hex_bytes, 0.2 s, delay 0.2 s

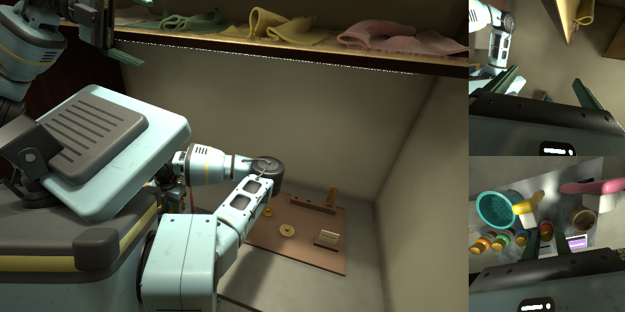R -200 649 596, 0 100 0, 93 0 -36, 29. L -189 87 557, 92 32 -21, 31 -95 -4, 110. Base. Camera 734, 2 57 82, 100 -3 0

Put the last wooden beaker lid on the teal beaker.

80381A729800800800BD4800800800800800800000800800800
